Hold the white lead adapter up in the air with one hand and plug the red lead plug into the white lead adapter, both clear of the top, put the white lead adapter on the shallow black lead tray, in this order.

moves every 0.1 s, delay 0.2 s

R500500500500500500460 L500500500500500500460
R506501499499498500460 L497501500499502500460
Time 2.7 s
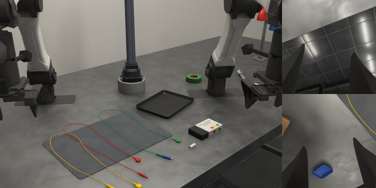C524 R430587416500600503599499511075 L577588432499600501599501511075

R514503497498495499460 L493503499499505500461
R528506493496491498477 L487505500498509501500
R541509490495487497500 L480505499496513501500
R551512488494484496500 L475506498494516502500
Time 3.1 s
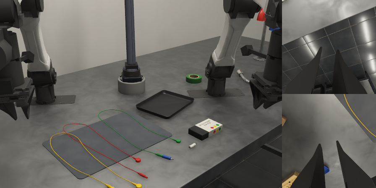C524 R433588415501600501599499515019 L575589432499600501600501507023

R554513486493482496500 L473507496494518502500
R555512485492482496500 L473507496494518502500
R556512485492482496500 L471507496494519502500
R557512486492482496500 L471507497494518502500
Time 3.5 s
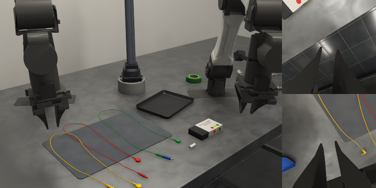C524 R453592410506600493593497537019 L565592431496600495599503485023

R559512486492481496500 L472508497494519502500
R558511486493481496500 L473509498494519502500
R557510486493481496500 L472509498494519503500
R554513486493483496500 L471508498494518503500
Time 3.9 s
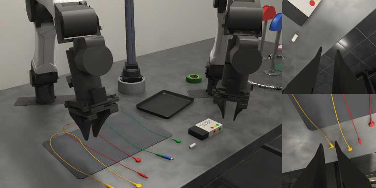C524 R472596405513598486583497556019 L556595429493599490593503464023

R552519488494485496500 L470508497494518502500
R542523490496489497500 L470510497494518502500
R529523493 L471514497494517502500
R517517496498498499500 L476518498495513502500
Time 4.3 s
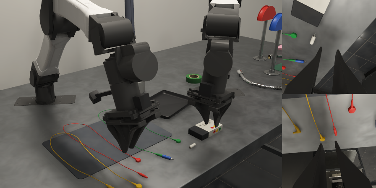C524 R495602400522596481566499575019 L543600428486598485579502439023

R509509498 L483519499
L490516500500503501500
hold
L498505501
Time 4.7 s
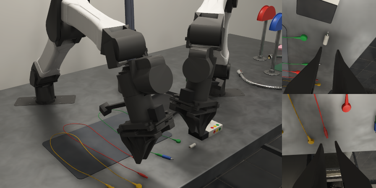C524 R500607399524595480564500577019 L535606427482596481570499428023

hold
hold
R500506498 L498506501
R497511497499502500500 L496511501501502500500
R496516499 L496515501501503500500
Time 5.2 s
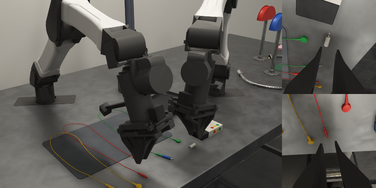C524 R500607398524595480564500577019 L534607427481596482570500428023

R495516500500502501500 L496516501
R496512498 L497515501
R498510497 L498514501500501500500
R499508498 L498511501
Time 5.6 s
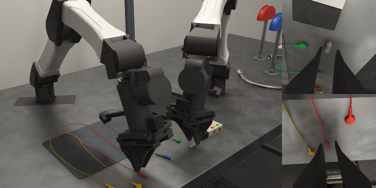C524 R499613398523595480565500576019 L533612427481597482568500427023

R498504498 L499507501
L499504501
hold
hold
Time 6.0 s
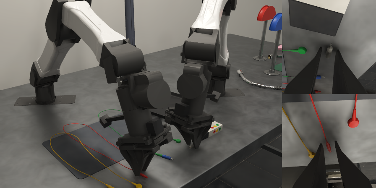C524 R499615398524595479565500576019 L533614427481597482568500426023

R500503499502501502500
R502505499504501505500
R502506497505500507500
R504506496503500505500
R504504498502500503500
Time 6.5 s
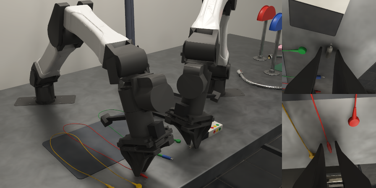C524 R499616398519597484565500576020 L533614427481597482568500426023

hold
hold
hold
R503494498497500498500
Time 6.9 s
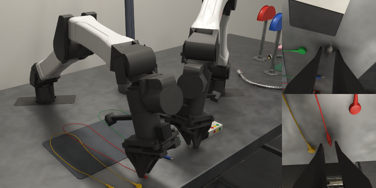C524 R500617398515598487565500576019 L533614427481597482568500426023

R502488498495500496500
R502490497
R501505501498500500500
hold
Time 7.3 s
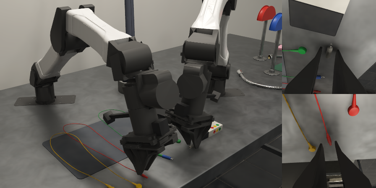C524 R499615398517597484565501576019 L533614427481597482568500426023

hold
R498509503
R496513505504500503500
hold
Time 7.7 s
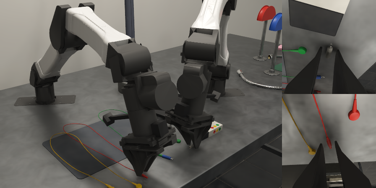C524 R501614397519596481565502576019 L533614427481597482568500426023

hold
R498508505502500502480 L499505501501501500477
hold
R496509505503500502500
R495509503 L498504501501500500500
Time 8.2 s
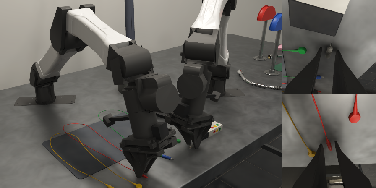C524 R501614397519596482565501576009 L533614427481597482567500426012

L499503501
L499495501498502501500
L498485501496505502500
L497472500492508504500
L494463499488511506500
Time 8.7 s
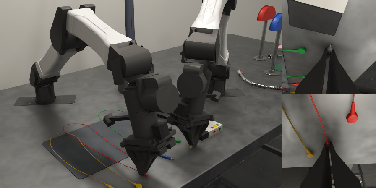C524 R501615397519597482565501576004 L533613427481596481566499425007

L491466500486512507500
L488476501486513507500
L485486502486513507500
R496507504 L484492503486513506500
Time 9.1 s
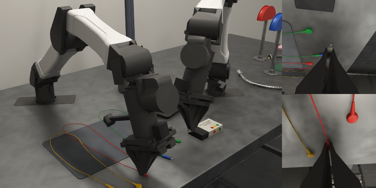C524 R501615397519596482565501576004 L531601427470591470556491417007

R493501507504501501500 L483493503485513506500
R488493510506502500500 L483493502485513507500
R484478518508504498500 L483492502485513507500
R481463522509506494500 L483493502485514507500
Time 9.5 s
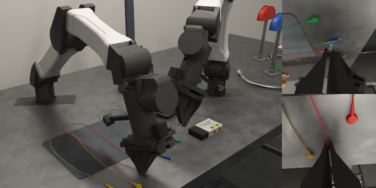C524 R500614398519597484566500575004 L525598428457581460542478412007

R482460524511508491500 L481493503485514507500
R485467524513509490500 L482494504485514507500
R489477525514509490500 L482493504485513507500
R491482527515509490500 L482493504485513507500
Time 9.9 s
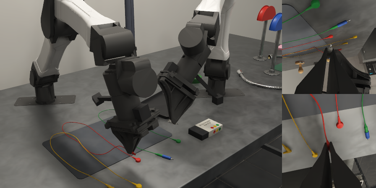C524 R493603406527596495571484569004 L518595429443568454529464411007

R492482526515510489500 L482492504485514507500
R492482524514510489500 L483493504485514507500
R492481524514509489500 L483493504485513507500
R492482524514509489500 L483493504485513506500
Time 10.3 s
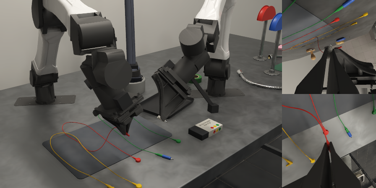C524 R490597415540591509575462554004 L511593430429553453517449416007

R493483524514510489500 L483492504485513506500
R493483524514510490500 L483494505486514507500
R493482524514510489500 L483496506486514507500
R492483523514509489500 L483497507486514506500
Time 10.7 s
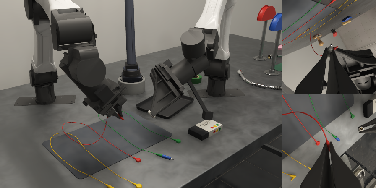C524 R487591424555582519574442535004 L505590431417536457509433426007

R491483523514509489500 L484496505486513506500
R493483522513510489500 L484495505486513506500
R493483523514510489500 L484495505486513506500
R494483523514509489500 L485496505487512506500
